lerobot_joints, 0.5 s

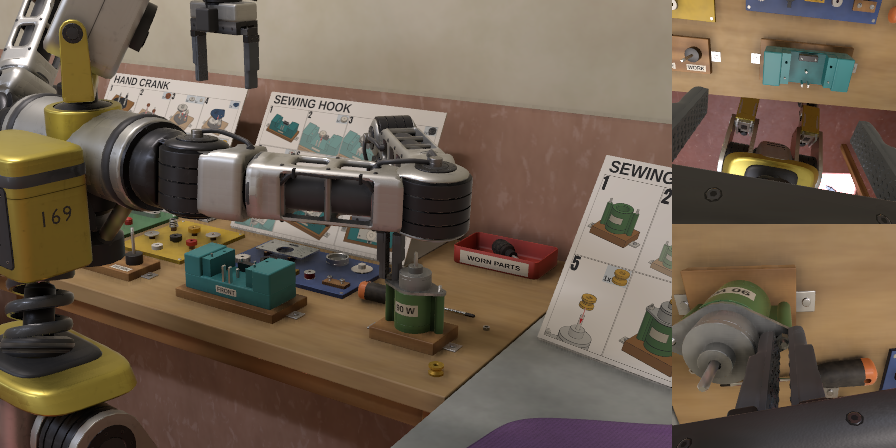R joints 85 67 -84 119 -91 92 -147, 378 -273 101, 0 0 -100, -33 94 0, 9. L joints 142 21 -103 93 -42 96 -112, 346 52 367, 0 0 -100, 0 -100 0, 110. Torso joints 374. Base. Camera -667 -1100 608, 71 64 -31, 67 -74 0
{"right_j1.pos": 84.8, "right_j2.pos": 66.8, "right_j3.pos": -83.5, "right_j4.pos": 119.0, "right_j5.pos": -90.9, "right_j6.pos": 92.4, "right_j7.pos": -147.1, "right_grip.pos": 8, "left_j1.pos": 142.3, "left_j2.pos": 21.2, "left_j3.pos": -103.2, "left_j4.pos": 92.5, "left_j5.pos": -41.7, "left_j6.pos": 96.0, "left_j7.pos": -111.7, "left_grip.pos": 100, "t1.pos": 374.2, "forward.pos": 0.0, "left.pos": 0.0, "turn_left.pos": 0.0}

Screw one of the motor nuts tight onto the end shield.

{"right_j1.pos": 83.7, "right_j2.pos": 66.8, "right_j3.pos": -82.2, "right_j4.pos": 119.0, "right_j5.pos": -91.2, "right_j6.pos": 92.8, "right_j7.pos": -110.2, "right_grip.pos": 0, "left_j1.pos": 142.3, "left_j2.pos": 21.2, "left_j3.pos": -103.2, "left_j4.pos": 92.6, "left_j5.pos": -41.7, "left_j6.pos": 96.0, "left_j7.pos": -111.7, "left_grip.pos": 100, "t1.pos": 374.1, "forward.pos": 0.0, "left.pos": 0.1, "turn_left.pos": 0.0}
